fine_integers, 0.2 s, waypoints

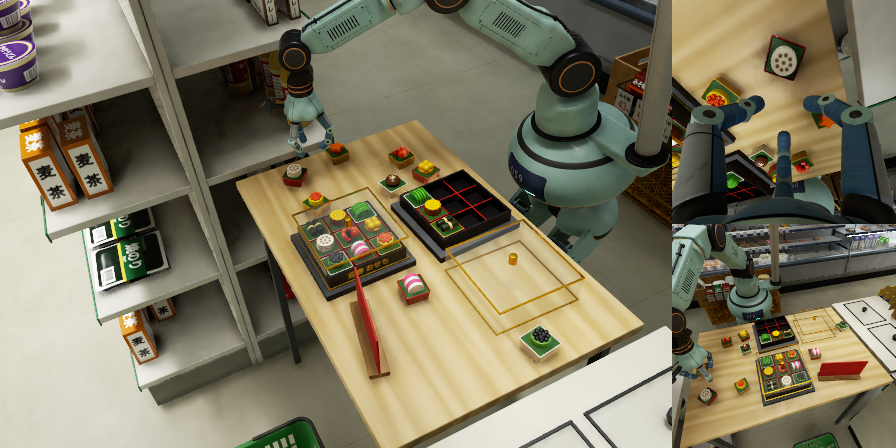R 553 -218 114, 0 0 -100, -83 -55 0, 51, tips 0 -34 146, 29 17 146, -29 17 147. Base. Camera 914 929 927, -25 -70 -67, -91 41 -10
55290,-21763,11392,27657,-14863,54,5117,0,-3361,14638,2898,1681,14616,-2913,1685,14655,0,0,0

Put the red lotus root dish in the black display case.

58503,-23416,9215,27381,-15330,166,5099,0,-3418,14634,2904,1695,14611,-2998,1674,14653,0,6,0
